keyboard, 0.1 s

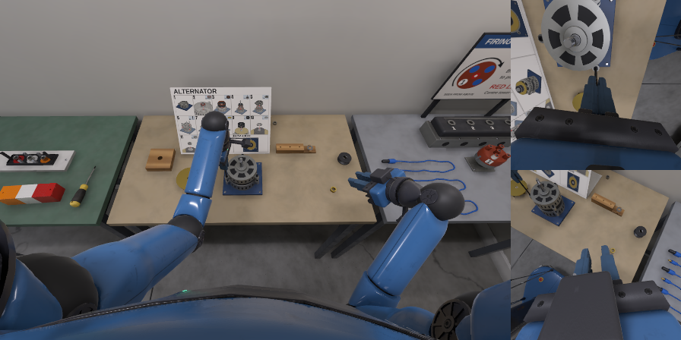R 296 582 336, -33 70 63, 79 -16 60, 20. L -117 722 478, 0 100 1, -17 1 -98, 4. Base. Camera 888, 0 84 54, 100 0 0

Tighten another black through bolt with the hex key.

L> d1 e6 x4
